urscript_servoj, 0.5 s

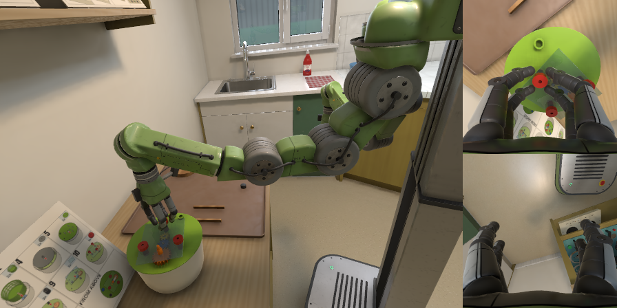R joints 48 -37 47 107 109 160 -29, 251 -384 35, 0 0 -100, 0 100 0, 126, tips 18 -74 147, 18 74 147, -18 74 147, -18 -74 147. L joints 29 34 40 40 117 152 73, 569 469 161, 0 -1 -100, -97 26 0, 16, tips 18 16 147, 18 -16 147, -18 -16 147, -18 16 147. Torso joints 737. Base. Camera 101 813 647, 45 -74 -49, -88 -46 -12
servoj([0.8356, -0.6373, 0.8135, 1.8693, 1.9026, 2.8011, -0.5040]) # right
rq_move(0) # right
set_thumb([0.018, -0.074, 0.147]) # right
set_index([0.018, 0.074, 0.147]) # right
set_middle([-0.018, 0.074, 0.147]) # right
set_ring([-0.018, -0.074, 0.147]) # right
servoj([0.5105, 0.5915, 0.6986, 0.7014, 2.0416, 2.6501, 1.2664]) # left
rq_move(223) # left
set_thumb([0.018, 0.016, 0.147]) # left
set_index([0.018, -0.016, 0.147]) # left
set_middle([-0.018, -0.016, 0.147]) # left
set_ring([-0.018, 0.016, 0.147]) # left
set_torso([0.737])
set_base([0.000, 0.000, 0.0000])

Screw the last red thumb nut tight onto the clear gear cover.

servoj([0.8354, -0.6395, 0.8179, 1.8676, 1.9001, 2.8038, -0.5062]) # right
servoj([0.5122, 0.5987, 0.6640, 0.7448, 2.0146, 2.6841, 2.2988]) # left
rq_move(255) # left
set_thumb([0.018, 0.007, 0.147]) # left
set_index([0.018, -0.007, 0.147]) # left
set_middle([-0.018, -0.006, 0.147]) # left
set_ring([-0.018, 0.006, 0.147]) # left
set_base([0.000, 0.000, -0.0002])
